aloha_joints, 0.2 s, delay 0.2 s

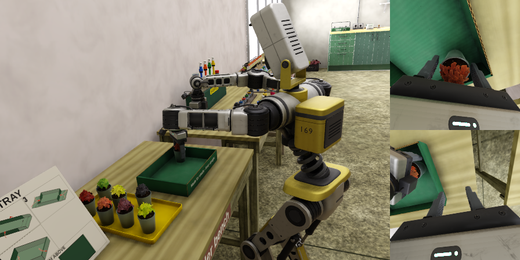R joints 99 -8 -94 47 -80 92 -149, 520 61 962, 0 0 -100, 40 -91 0, 50. L joints 92 35 -104 78 94 -78 114, 527 204 846, 0 0 -100, 95 -31 0, 74. Torso joints 357. Base. Camera -554 1007 1454, 72 -61 -35, -67 -74 -9
[1.604, 0.610, -1.816, 1.356, 1.646, -1.361, 1.995, 0.67, 1.733, -0.136, -1.647, 0.824, -1.388, 1.609, -2.600, 0.45, 0.357, 0.000, 0.000, 0.000]

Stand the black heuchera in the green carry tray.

[1.606, 0.615, -1.817, 1.366, 1.643, -1.362, 2.000, 0.67, 1.733, -0.136, -1.647, 0.825, -1.388, 1.609, -2.600, 0.45, 0.357, 0.000, 0.000, 0.000]
